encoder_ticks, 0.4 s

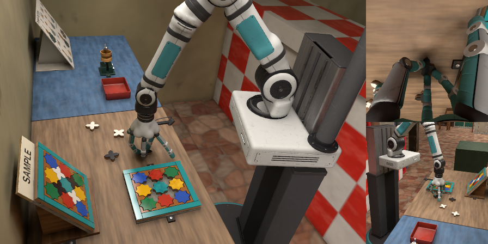R joints 2 34 124 0 22 -55, 479 -15 26, 0 0 -100, 60 80 0, 25, tips 0 -21 147, 107 -35 134, 11 17 147, -11 17 147, -108 -35 133. Torso joints 718. Base. Camera 463 877 814, -11 -80 -58, -99 6 10
2072,2432,3459,2046,2299,1424,25,0,-21,147,107,-35,134,11,17,147,-11,17,147,-108,-35,133,718,0,0,2048

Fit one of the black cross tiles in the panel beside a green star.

2072,2420,3464,2049,2306,1423,9,0,-10,142,98,-32,141,6,9,143,-6,9,143,-98,-32,140,718,0,0,2048
